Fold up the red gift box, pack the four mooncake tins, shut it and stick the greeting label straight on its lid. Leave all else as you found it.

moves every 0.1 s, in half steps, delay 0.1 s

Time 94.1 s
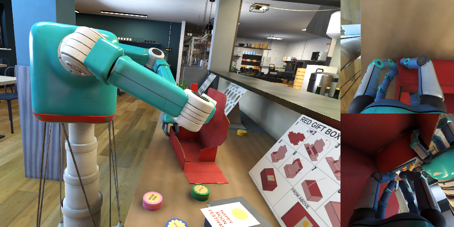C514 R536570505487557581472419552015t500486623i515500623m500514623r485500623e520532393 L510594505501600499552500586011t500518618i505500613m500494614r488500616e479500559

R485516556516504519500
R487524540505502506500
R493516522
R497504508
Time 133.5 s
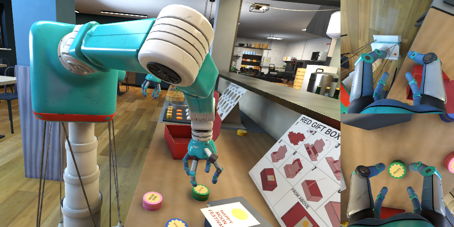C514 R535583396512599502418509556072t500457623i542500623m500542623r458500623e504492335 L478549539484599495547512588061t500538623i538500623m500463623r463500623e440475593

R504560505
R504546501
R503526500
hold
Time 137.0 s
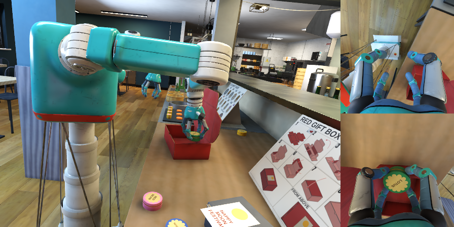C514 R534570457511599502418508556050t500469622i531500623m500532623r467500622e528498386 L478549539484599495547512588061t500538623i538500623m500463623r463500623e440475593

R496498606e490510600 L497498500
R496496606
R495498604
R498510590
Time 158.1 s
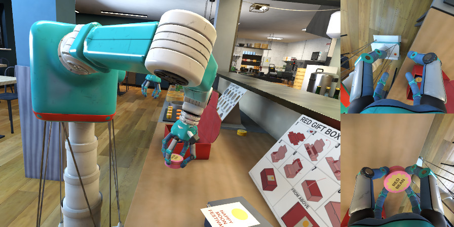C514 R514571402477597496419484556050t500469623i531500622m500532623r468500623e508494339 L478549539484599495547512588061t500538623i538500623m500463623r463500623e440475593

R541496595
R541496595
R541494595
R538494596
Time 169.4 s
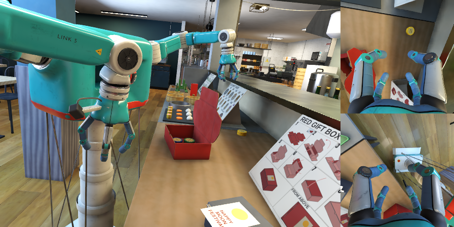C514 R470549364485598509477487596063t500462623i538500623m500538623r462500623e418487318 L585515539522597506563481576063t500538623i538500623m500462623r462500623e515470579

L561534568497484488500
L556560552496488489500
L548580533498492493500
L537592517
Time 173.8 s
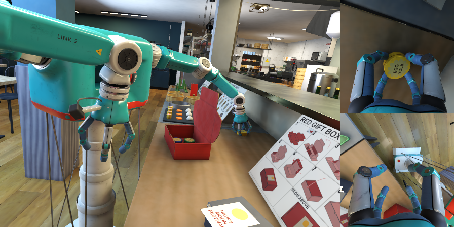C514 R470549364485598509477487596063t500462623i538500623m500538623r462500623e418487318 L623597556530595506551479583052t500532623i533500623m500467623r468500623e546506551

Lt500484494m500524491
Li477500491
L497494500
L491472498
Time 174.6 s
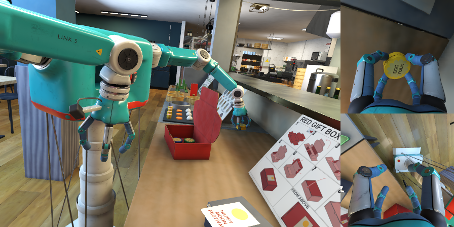C514 R470549364485598509477487596063t500462623i538500623m500538623r462500623e418487318 L619584555530595506551478583050t500531622i532500622m500468622r468500623e544495557

L466396495
L468398493
L466398495500498500500
L468398493
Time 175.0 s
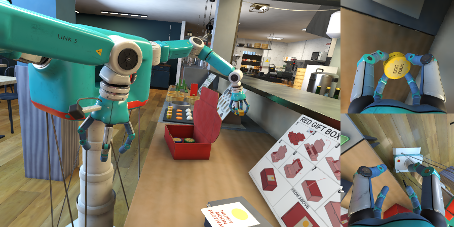C514 R470549364485598509477487596063t500462623i538500623m500538623r462500623e418487318 L612561553530595506551478583050t500531622i532500622m500468622r468500623e534479566

L466398492
L468398493
L468398493
L464398491
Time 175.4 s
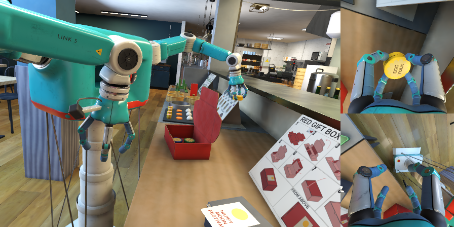C514 R470549364485598509477487596063t500462623i538500623m500538623r462500623e418487318 L605539552531595507551478583050t500531622i532500622m500468622r468500623e524473574

L461402486500502503500
L453414470501506506500
L443432453503512510500
L437458438506516512500
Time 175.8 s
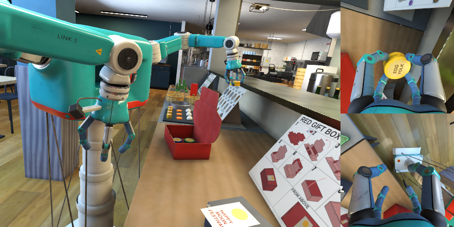C514 R469549364485598509477487596063t500462623i538500623m500538623r462500623e418487318 L595519546528596506554479581050t500531622i532500622m500468622r468500623e517470578

L435480427505520514500
L432492420504522515500
L432496420505520516500
L434498418505522516500
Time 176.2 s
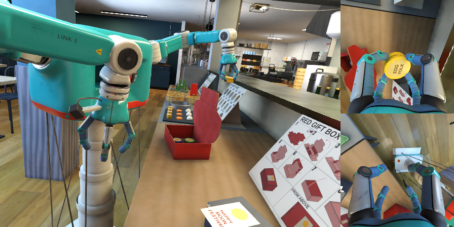C514 R470549364485598509477487596063t500462623i538500623m500538623r462500623e418487318 L580515530519598507568482571050t500531622i532500622m500468622r468500623e517469577

L434498418504522515500
L432496420502522517500
L432496420502522517500e533482465
L432498420501522516500
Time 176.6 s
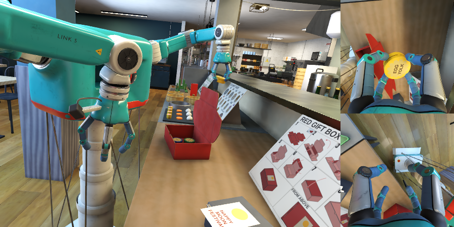C514 R469549364485598509477487596063t500462623i538500623m500538623r462500623e418487318 L565515512508599508581489558050t500531622i532500622m500468622r468500623e524468572

L432496420501522516500
L432498420501522516500
L432498420500522517500
L432498420498522516500e538480436
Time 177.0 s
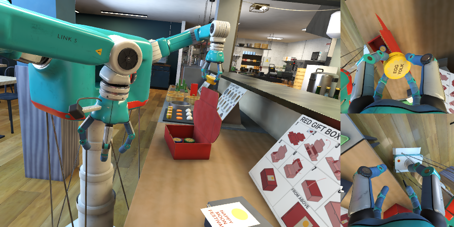C514 R470549364485598509477487596063t500462623i538500623m500538623r462500623e418487318 L550515494498600509590498543050t500531622i532500622m500468622r468500623e532464562

L434500421498520516500e536482432
L439514427499518514500e534488431
L451532439498516513500
L470560463497512508500
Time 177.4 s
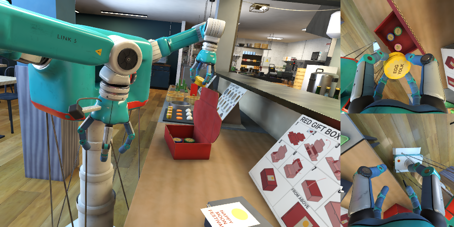C514 R469549364485598509477487596063t500462623i538500623m500538623r462500623e418487318 L536518477488599510595509529050t500531622i532500622m500468622r468500623e541460547

L489584484498506503500
L500596497
L504598501e520536487
L504584501
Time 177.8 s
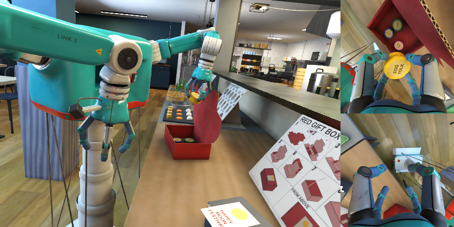C514 R470549364485598509477487596063t500462623i538500623m500538623r462500623e418487318 L534537474485598509596512525050t500531622i532500622m500468622r468500623e546466540

L503562502
L500532503
L499508502
hold
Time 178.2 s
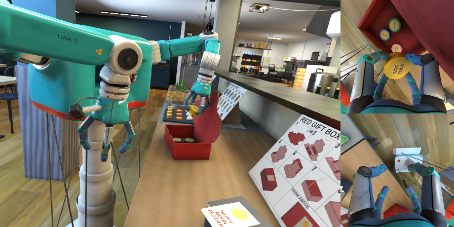C514 R470549364485598509477487596063t500462623i538500623m500538623r462500623e418487318 L534549474485598509596512525050t500531622i532500622m500468622r468500623e549472538

hold
B500500503
B499500510
B497500522
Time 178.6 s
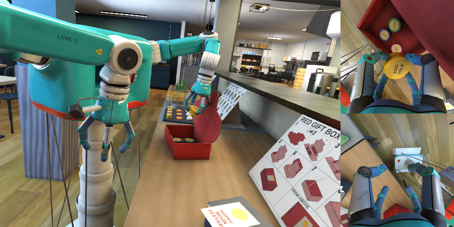C514 R470549364485598509477487596063t500462623i538500623m500538623r462500623e418487318 L534549474485598509596512525050t500531622i532500622m500468622r468500623e549472538

B495500535
R498496503 L496496505 B494501545
B493503554
R503498500 B492504563
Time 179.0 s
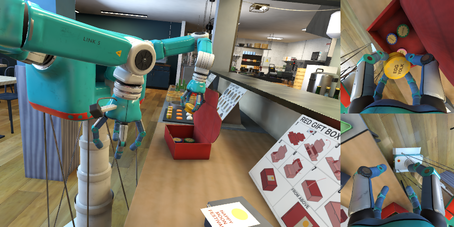C514 R477549369484598508467487593063t500462623i538500623m500538623r462500623e428487318 L530549485484599507593512535050t500531622i532500622m500468622r468500623e540472548

R502498501 Li477499492m501524491r522499492 B492505571
L499498502 B491507577
Li477499492m501524491r522499492 B490509582
Li477499491m501524491r522499492 B490511588
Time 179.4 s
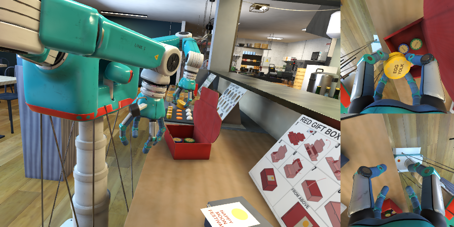C514 R490549378483598504450487585063t500462623i538500623m500538623r462500623e451487319 L519549503483599504585512552050t500531622i532500623m500468622r468500623e518472566

L499496502i477499491m501524491r522499492 B490513588
Li477499491m501524491r522499492 B489516585
R500498500 Li477499491m501524491r522499492 B488518582
Li477499491m501524491r522499492 B489521579
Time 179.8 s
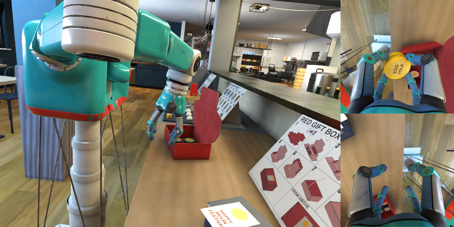C514 R503549393482598500432487572063t500462623i538500623m500538623r462500623e478487326 L505549520483599500571512569050t500531622i532500623m500468622r468500623e489472582

L500498500i477499491m501524491r522499492 B490523576
Li477499491m501524491r522499492 B491525568
Li477499491m501524491r522499492 B493527559
Li477499491m501524491r522499492 B496528550
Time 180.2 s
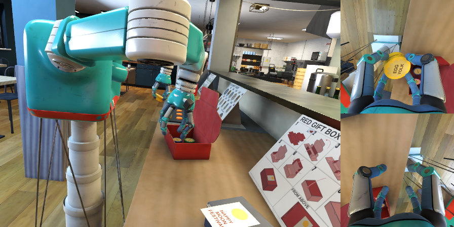C514 R510549405482598498421487560063t500462623i538500623m500538623r462500623e497487336 L491549531483599498559512580050t500531622i532500623m500468622r468500623e464472589

Li477499491m501524491r522499492 B498530537
R500498500 L503498500i477499491m502524491r522499492
Li477499491m502524491r522499492
Li477499491m502524491r522499492
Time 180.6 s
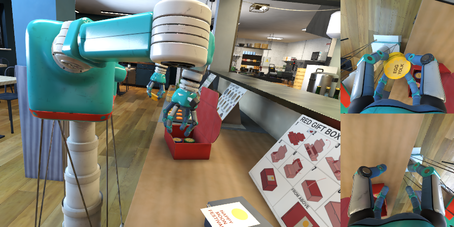C514 R512549410482598496417487555063t500462623i538500623m500538623r462500623e505487341 L484549534483598496553512584050t500531622i532500623m500468622r468500623e452472591

Li477499491m502524491r522499492
R498498499 Li477499491m502524491r522499492
Li477499491m502524491r522499492
Li477499491m502524491r522499492
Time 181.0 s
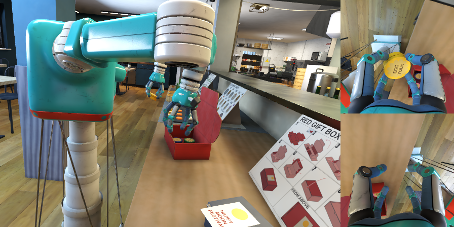C514 R512549411483598496417487554063t500462623i538500623m500538623r462500623e507487342 L483549535483599496552512584050t500531622i532500623m500468622r468500623e450472591

L500498500i477499491m502524491r522499492
Li477499491m502524491r522499492
Li477499491m502524491r522499492
Li477499491m502524491r522499492 B500500500
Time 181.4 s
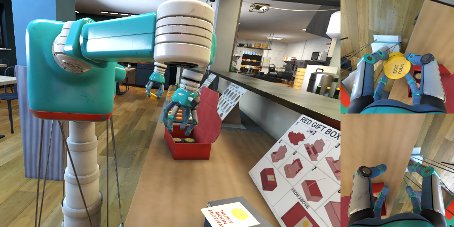C514 R513549411482598496417487554063t500462623i538500623m500538623r462500623e507487342 L484549535483599496552512585050t500531622i532500623m500468622r468500623e450472591

R497506500e501534498 L498506499i477499491m502524491r522499492e499544512
R493520502e502574497 L494520501i477499491m502524491r522498492e494594521
R499532494e498586493 L504530498500502500500i477498491m502524491r522498492e501614516
R500528493500502500500e496578495 L508526496i477498491m502524491r522498492e504604511
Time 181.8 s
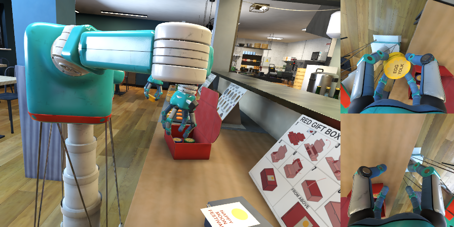C514 R512553411483598496416487553063t500462623i538500623m500538623r462500623e507495342 L482553535483598496552512585050t500531622i532500623m500468622r468500623e447482594

R494508498e498556499 L498510499i477498491m502524491r522498492e501578506
R496498502500500500500e502528504 L492498501i477498491m502524491r522498492e496542505
R502498504500498500500 L496496502500498500500i477498491m502524491r522498492
L499498502i477498491m502524491r522498492
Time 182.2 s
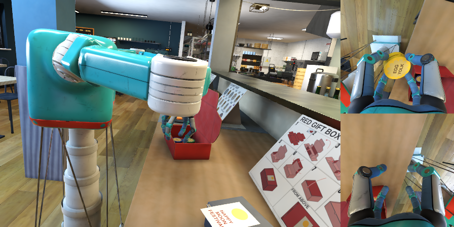C514 R512555411483598496417487554063t500462623i538500623m500538623r462500623e507507341 L483555535483599496553512584050t500531622i532500623m500468622r468500623e449499595

Li477498491m502524491r522498492
L496498499501500498500i477498491m502524491r522498492
L514504491502500491500i477498491m502524491r522498492
L539514481503502482500i477498491m502524491r522498492
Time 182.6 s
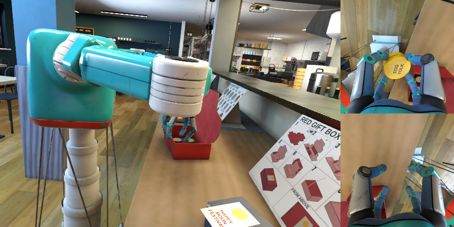C514 R512555411483598496417487554063t500462623i538500623m500538623r462500623e507507342 L484555535484599496552511585050t500531622i532500623m500468622r468500623e449499595

L561524471506502472500i477498491m502524491r522498492
L577532463509502462500i477498491m502524491r522498492
L584534458510502460500i477498491m502524491r522498492
L583534452509500462500i477498491m502524491r522498492
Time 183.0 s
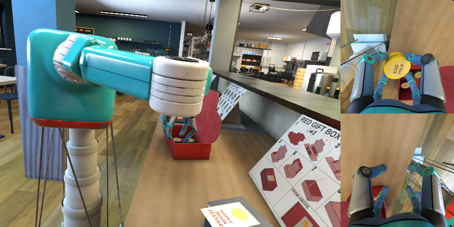C514 R512555411483598496417487554063t500462623i538500623m500538623r462500623e507507342 L499562528507600502554495584050t500531622i532500623m500468622r468500623e457504591

L579528441507500468500i477498491m502524491r522498492
L572522429505502474500i477498491m502524491r522498492
L562516419503502482500i476498491m502524491r522498492
L554510411i476498491m502524491r522498492
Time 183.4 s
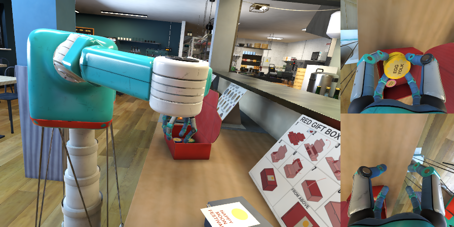C514 R512555411483598496417487554063t500462623i538500623m500538623r462500623e507507342 L517568514529596506552479583050t500531622i532500623m500468622r468500623e470511579

L549506407i477498491m502524491r522498492
L548502406501500498500i477498491m502524491r522498492
L545502406i476498491m502524491r522498492
L545502406i476498491m502524491r522498492
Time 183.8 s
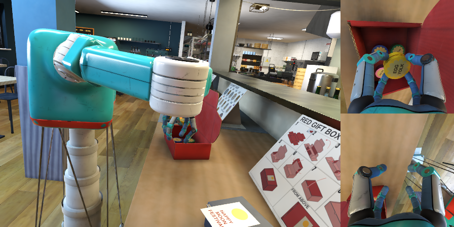C514 R513556411483598496417487554063t500462623i538500623m500538623r462500623e507507342 L528570494530595507552478583050t500531622i532500623m500468622r468500623e483515560

L538502419i476498491m502524491r522498492
L529502437i477498491m502524491r522498492
L517500463i477498491m502524491r522498492
L505498486i476498491m502524491r522498492
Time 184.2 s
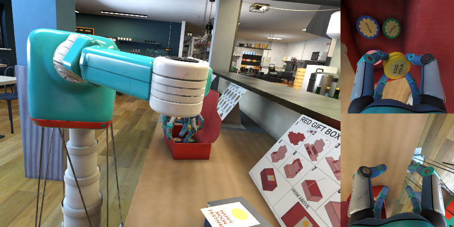C514 R513556411483598496417487554063t500462623i538500623m500538623r462500623e507507342 L536572477530595507552478583050t500531622i532500623m500468622r468500623e490516541

Li476498491m503524491r522498492
L497496500498500499500i476498491m503524491r522498492
Li476498491m503524491r522498492
L497498500i476498491m503524491r522498492
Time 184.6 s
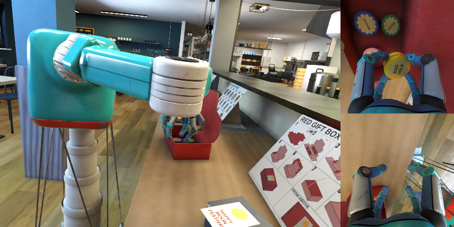C514 R512556411483598496417487554063t500462623i538500623m500538623r462500623e507507342 L536572477530595506552478583050t500531622i532500623m500468622r468500623e490516540

L502516501i476498491m503524491r522498492
L506538502i476498491m503524491r522498492
L509560502i476498491m503524491r522498492
L513574502i476498491m503524491r522498492
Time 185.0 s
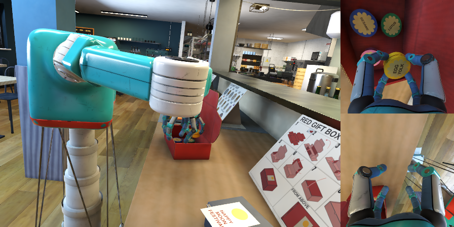C514 R512556411483598496417487554063t500462623i538500623m500538623r462500623e507507342 L537578477530595506551478583050t500531622i532500623m500468622r468500623e490518539

L508570503i476498491m503524491r522498492
L503552502i476498491m503524491r522498492
L500540500i476498491m503524491r522498492
L498536499i476498491m503524491r522498492
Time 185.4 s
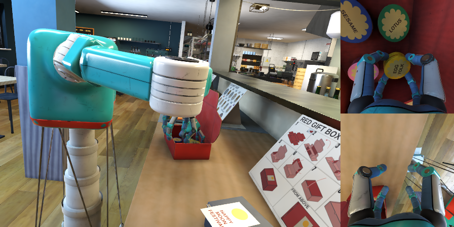C514 R512556411483598496417487554063t500462623i538500623m500538623r462500623e507507342 L539592478530595506551478583050t500531622i532500623m500468622r468500623e488526537

L500522500i476498491m503524491r522498492
Li476498491m503524491r522498492
Li477498491m503524491r522498492
Li477498491m503524491r522498492
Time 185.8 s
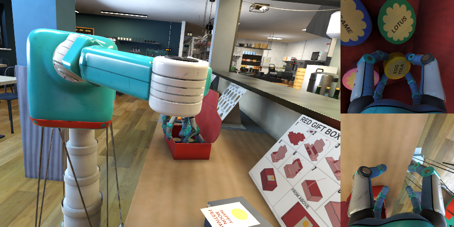C514 R512555411483598496417487554063t500462623i538500623m500538623r462500623e507507342 L539596477530595506551478583050t500531622i532500622m500468622r468500623e487529535

L500498500i477498491m503524491r522498492
Li477498491m503524491r522498492
Li477498491m503524491r522498492
Li477498491m503524491r522498492
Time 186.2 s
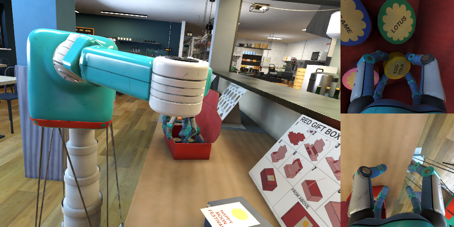C514 R512556411483598496417487554063t500462623i538500623m500538623r462500623e507507342 L539596477530595506551478583050t500531622i532500622m500468622r468500623e487529535

Li477498491m503524491r522498492
Li477498491m503524491r522498492
Li477498491m503524491r522498492
Li477498491m503524491r522498492
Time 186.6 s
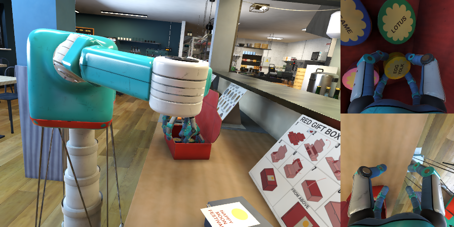C514 R512556411483598496417487554063t500462623i538500623m500538623r462500623e507507342 L539596477530595506551478583050t500531622i532500622m500468622r468500623e487529535

Li477498491m503524491r522498492
R506492509t500505500i495500500m500495500r505500500 L500498500500500500500t500491497i486499496m502514496r513499496
R523482527501498496500 Lt500499500i499500500m500501500r501500500
R541472545502496491500t500505500i495500500m500495500r506500500 Lt500501500i501500500m500499500r499500500
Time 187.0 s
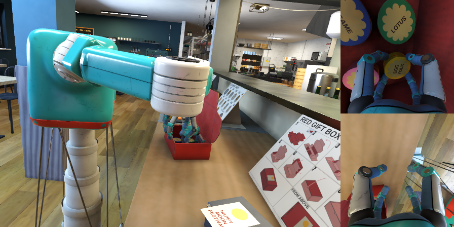C514 R514555412483598496417488554059t500464623i536500623m500536623r464500624e508507342 L539596477530595506552478583051t500532622i532500622m500467622r468500623e487529535

R555462561502494487500t500506500i495500500m500495500r506500500 Lt500502500i502500500m500498500r498500500
R563456569504494485500i495500500m500495500r505500500 L497488500t500503500i503500500m500497500r497500500
R565456571504496485500t500503499i496500499m500496499r505500499 L496466499501500498500t500503500i503500500m500497500
R568458570505496486500t500509497i487500496m500487496r514500495 L495442496r498500500
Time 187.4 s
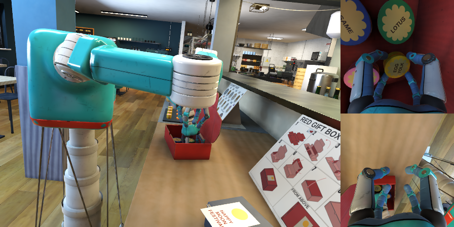C514 R527547426492600498414494550047t500470623i531500623m500530623r470500623e515505355 L539594477530595506552478583057t500535623i535500623m500465622r465500623e487528536

R574462565506498489500t500501500i499500500m500499500r501500500 L491422496t500502500i502500500r498500500
R583468556505504494500i501500501 L486412502m500499500r498500500
R589476548505508496500r494500502 L478412516500500503500
R585480540505508496500 L473420537500500507500t500501500m500499500
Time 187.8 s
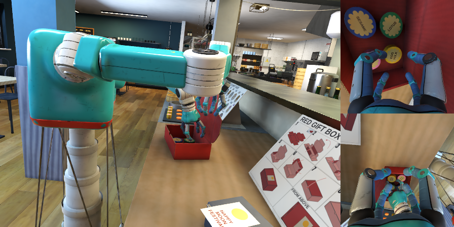C514 R544539440498600502414498550041t500473623i527500623m500527623r474500623e521502370 L537578478530595506552478583061t500537623i537500623m500463622r463500623e489521539

R571484532504508498500t500499500 L469434562499502512500m500499500
R550490523504506498500 L468446581498504513500m500499500
R523494510 L467452588498504513500m500499501
L466452587499504514500
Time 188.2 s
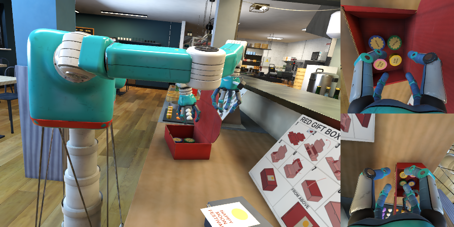C514 R558537447499600505416496554044t500471623i528500623m500528623r472500623e523500382 L531564493523597505555483582062t500538623i537500623m500462622r462500623e487514553

L466452587499502514500
L467452585498502516500
L467452588498504516500
L468450586498504513500
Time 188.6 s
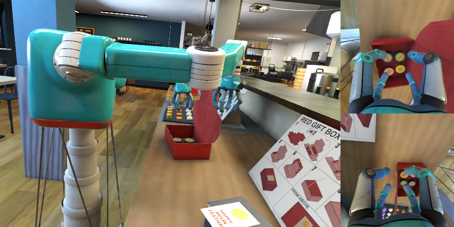C514 R558537446499600505416497554044t500471623i528500623m500528623r471500623e523499382 L523554512512599503558491581063t500538623i537500623m500462623r462500623e479508569

L468450586498504513500
L483454580498502513500
L511460563497498510500
L542466541495496506500
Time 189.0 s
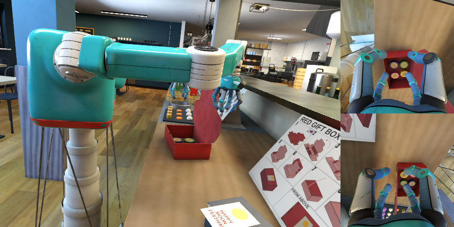C514 R558537446499600505416497554044t500471623i528500623m500528623r471500623e523499382 L519544530503600500561498580063t500538623i537500623m500462623r462500623e469502582

L572472521495492504500
L582478506494490501500
L574484500497492498500
L551490498497496498500e525488469
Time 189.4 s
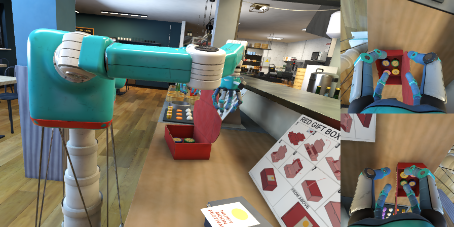C514 R558537446499600505416497554044t500471623i528500623m500528623r471500623e523499382 L534539534500600496556503583063t500538623i537500623m500462623r462500623e473500577

L523494500498498499500
hold
hold
hold
